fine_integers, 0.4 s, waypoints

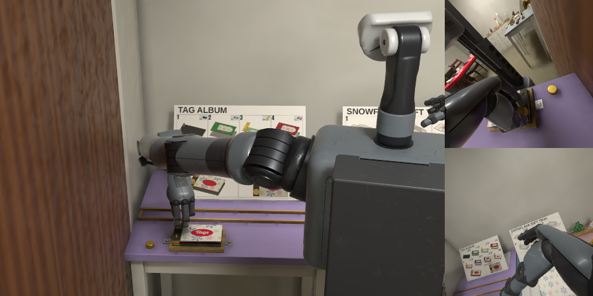R 490 -92 1213, 12 86 -50, 99 -15 -1, 96, tips 17 -13 122, 29 106 123, 6 107 125, -18 107 121. L 437 546 855, 1 2 -100, 83 55 2, 18, tips 17 -29 124, 25 -64 125, 6 -64 125, -13 -40 66. Base. Camera -1015 39 1787, 88 23 -42, 25 -97 -1
48954,-9227,121293,-17221,-14789,-9831,9600,1684,-1270,12194,2906,10597,12349,560,10701,12461,-1797,10680,12108,43736,54609,85500,-14862,-27676,-269,1819,1682,-2938,12394,2509,-6443,12480,560,-6371,12504,-1312,-4036,6641,0,0,0

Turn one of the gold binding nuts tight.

48981,-9231,121280,-17221,-14785,-9830,9600,1682,-1267,12195,2905,10593,12351,560,10697,12462,-1797,10676,12109,43902,54588,85444,-21316,-23020,-219,201,1756,-3886,12047,2520,-6164,12324,560,-6207,12297,-1312,-4036,6341,2,4,-2
